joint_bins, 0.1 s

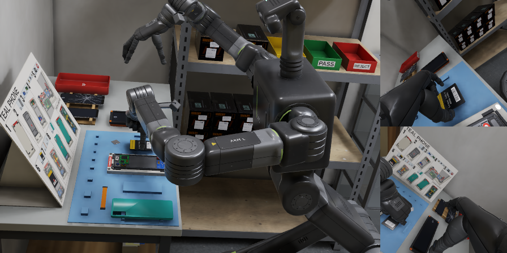R joints 120 57 -73 118 -96 97 -120, 451 -225 253, 0 0 -100, 100 0 0, 96, tips 15 -12 123, 21 106 124, 4 106 125, -13 107 122, -28 104 102. L joints 93 16 -85 91 97 -58 -20, 451 -100 35, 0 0 -100, 4 100 0, 43, tips 15 -7 125, 15 -87 125, 7 -44 74, -10 -40 66, -21 -39 59. Torso joints 194. Base. Camera 548 1324 886, -15 -86 -48, -99 11 11

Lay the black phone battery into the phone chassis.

128 128 128 128 128 128 128 255 128 128 128 128 128 128 128 128 128 128 128 128 128 128 128 128 128 128 128 128 128 128 122 128 128 128 128 128 128 128 128 128 128 128 128 128 128 128 128 128 128 128
